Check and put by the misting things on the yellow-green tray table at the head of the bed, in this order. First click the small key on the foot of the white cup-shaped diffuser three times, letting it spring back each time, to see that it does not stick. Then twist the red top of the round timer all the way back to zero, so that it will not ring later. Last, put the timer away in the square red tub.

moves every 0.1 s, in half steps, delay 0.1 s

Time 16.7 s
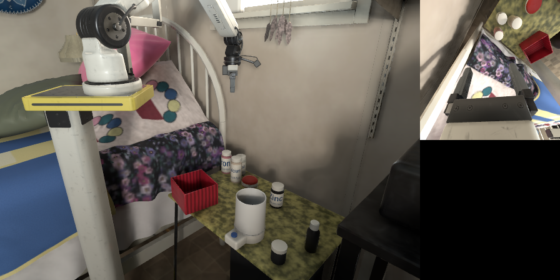C523 R520556516500600500492500400068

hold
R497508477500498497500
R492522445499494493500
R489532417498490490500
R486538403498486490500
R485540396501484490500
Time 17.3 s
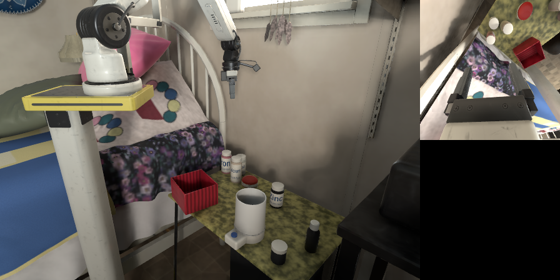C523 R519562501506600500498500400068

R482542396501482490460
R482540396500480492460
R482540396501478493460
R485540396503478494462
R483542397504478496500
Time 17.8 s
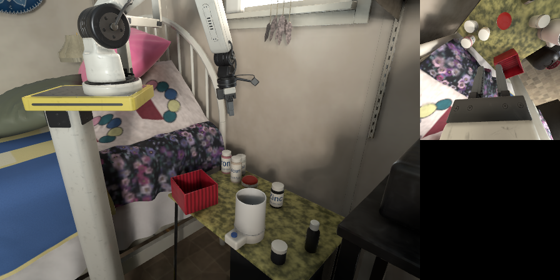C523 R515573473513599504517502401000

R483542397507476496500
R482542396508476497500
R483540397508476497500
R485540398510478496500
R485538398511480494500
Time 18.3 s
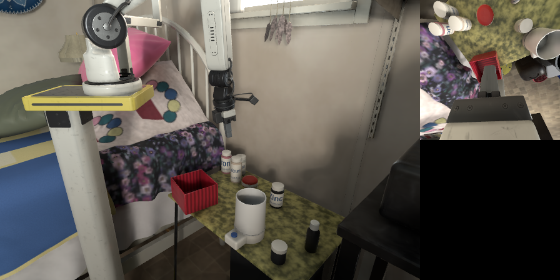C523 R511584446514598515538508408000

R482540398511482491500
R483540400511482489500
R485540398510484484500
R488542398508486480500
R488546398507488479500
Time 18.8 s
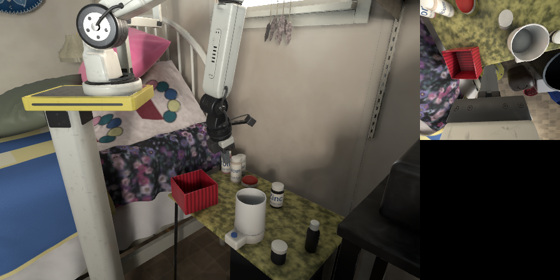C523 R508595420522594527552512416000

R493554401503488477500
R496562407498490476500
R503576422497490477500
R512588442497488483500
R519588469497490489500
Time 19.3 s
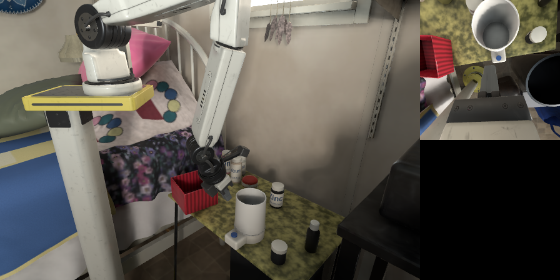C523 R509613398537588531562502422000

R520574491500492494500
R514552503
R509530503
R501514501
hold
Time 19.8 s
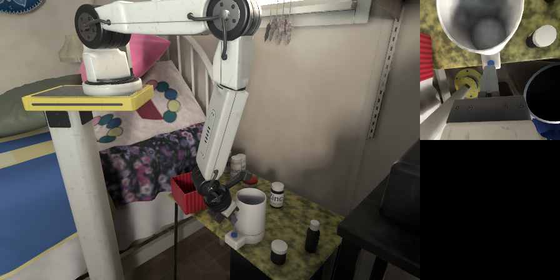C523 R512625398538587533565500424000

hold
R501502501
R506518506
R509534508
R511544508
R509544506
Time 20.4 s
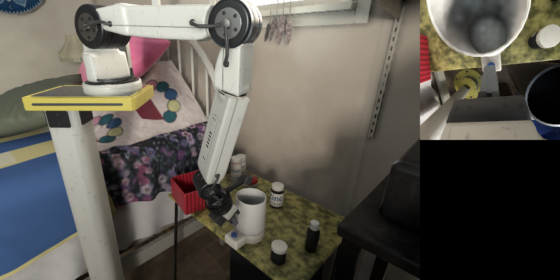C523 R513630399538587533565501424000

R504534504
R500522503
R500516500
R500512500
R500512500
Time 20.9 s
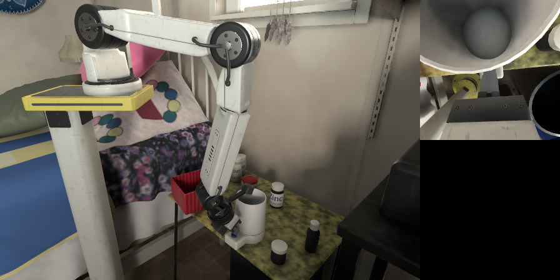C523 R514636400538587533565500424000

R501510499
R500500500
R500490500
R500494500
R501504499
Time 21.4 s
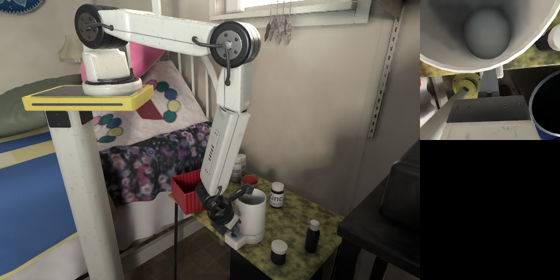C523 R514635400538587533565500424000

R500512500
R500512500
R500512500
R500510500
R500500500
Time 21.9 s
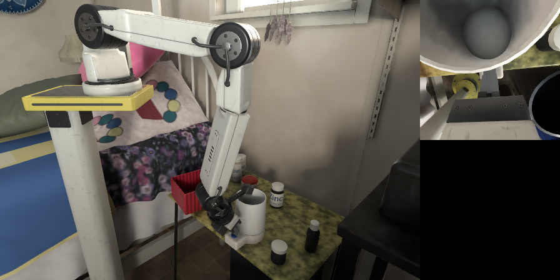C523 R514636400538586533565500424000

R500490500
R500494500
R500504500
R500512500
R500512500
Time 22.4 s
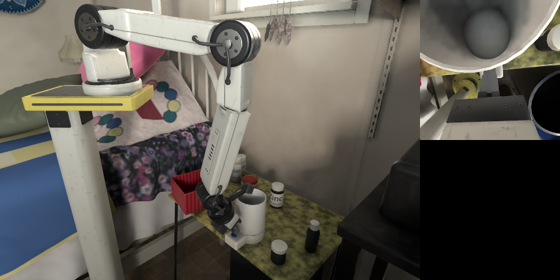C523 R514636400538587533565500424000

R500512500
hold
hold
R494478494
R487442487496502501500
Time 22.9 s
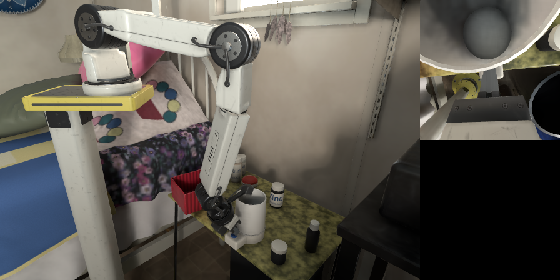C523 R514636400538586533565500424000

R483412483493504504500
R481400487490506507500
R487396502490506510500
R496402524492504514540
R512430556493504518540
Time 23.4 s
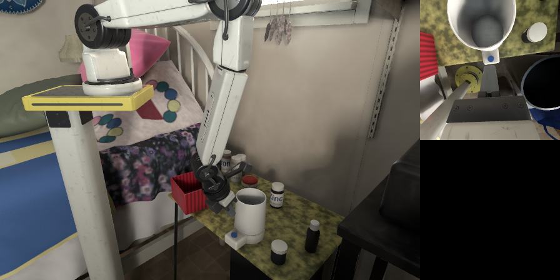C523 R510613398534591525562499421000

R526458582493504521540
R535482596492504520540
R538494599490504518527
R541500599490506516500
R544500598487508513500
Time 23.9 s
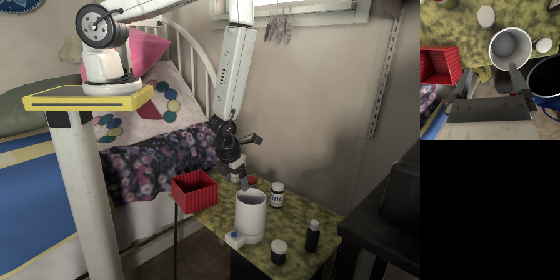C523 R517605420518597516559502419068

R542502600487510510500
R541500599489510509500
R542500597490510510500
R542504597492510509500
R541516596494510509500
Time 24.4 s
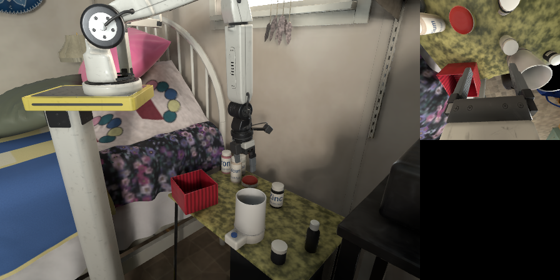C523 R527605446510599504551498414068

R535532590496510510500
R528558572496508510500
R520578551497508509500
R510578527500506508500
R503566511501504507500
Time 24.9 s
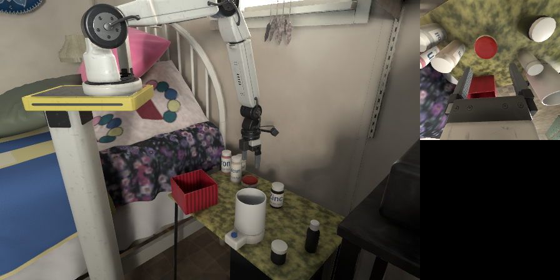C523 R534618465502600499544499410068

R500544503
R500524500
hold
R501502499
hold
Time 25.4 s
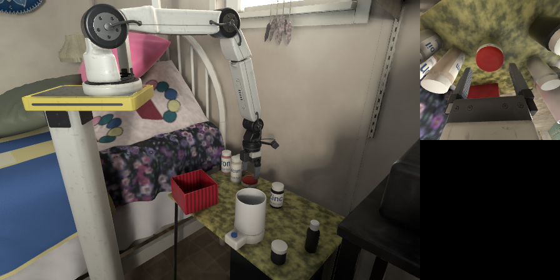C523 R534626466500600500543500410068

hold
hold
R499522501
R499542501
R497550500
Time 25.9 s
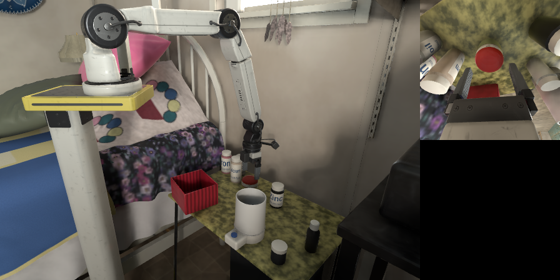C523 R534629466500600500543500410068

R500540500
R500524500
hold
hold
R500500500500500500480
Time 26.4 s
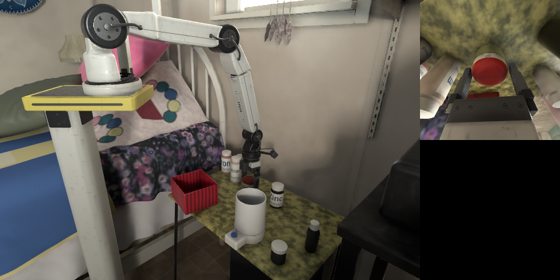C523 R534636466500600500543500410068

hold
hold
hold
hold
hold
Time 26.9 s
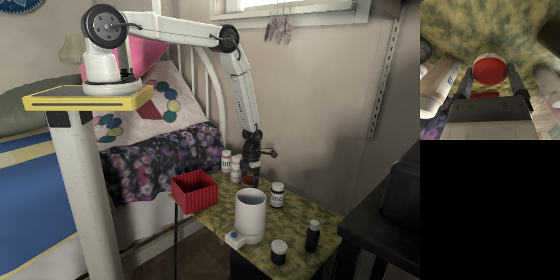C523 R534636466500600500543500410061

R499508499
R494514497500494500500
R494516497500460500500
R494516497500424500500
R494516497500402500500
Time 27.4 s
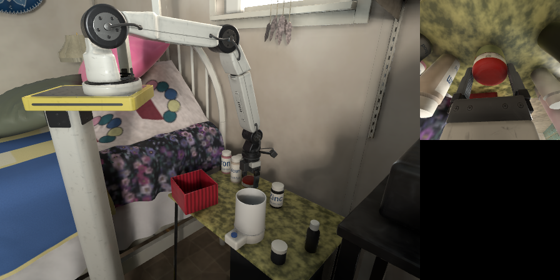C523 R534636466500600500559500419061

R494516497500398500500
R494514497500398500500
R496514496500398500500
R496514496499396501500
R496514496497396500500
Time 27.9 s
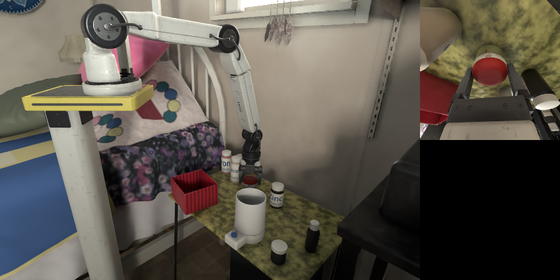C523 R534636466500600501600500495061

R494514497499398499500
R494514497500398500500
R494514497500396500500
R494514497500396500500
R497512497500412500500
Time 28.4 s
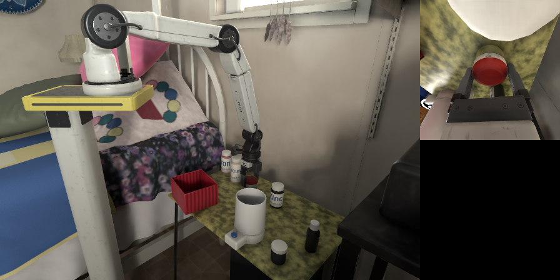C523 R534636466500600500565500576061

R499504499500442500500
R500500500500470500500
hold
hold
R500468500
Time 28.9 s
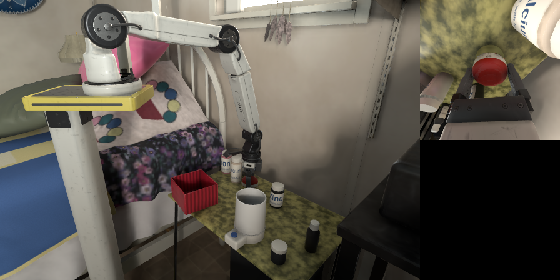C523 R534636466500600500534500594061

R500436500
R493408499
R476398496
R448408491
R421430484
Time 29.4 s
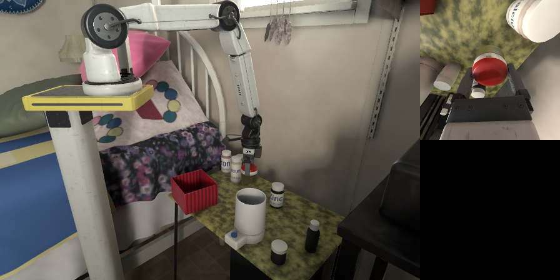C523 R531617465500600500534499594061

R401460479
R392480479
R387494476
R387496476
R388498477
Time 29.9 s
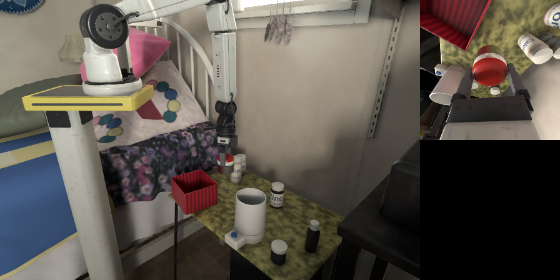C523 R504609458500600500534500594061

R394498480
R411506483
R433514485
R465518491
R487516496
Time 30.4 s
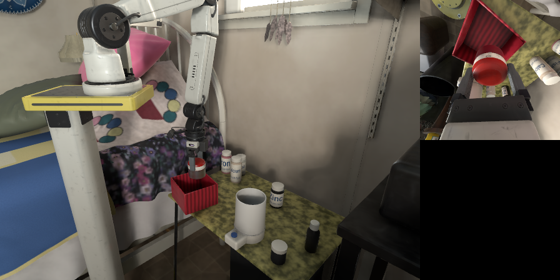C523 R481611453500600500534500594061

hold
hold
hold
hold
R501528501
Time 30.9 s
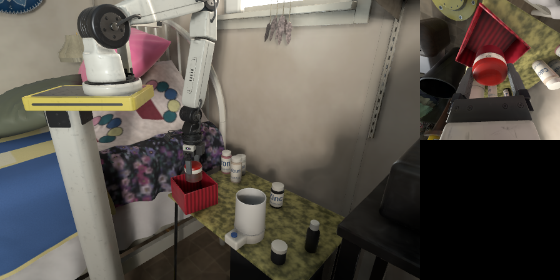C523 R481613453500600500534500594061

R501560501
R500580500
R499582499
R499570499
R500554500
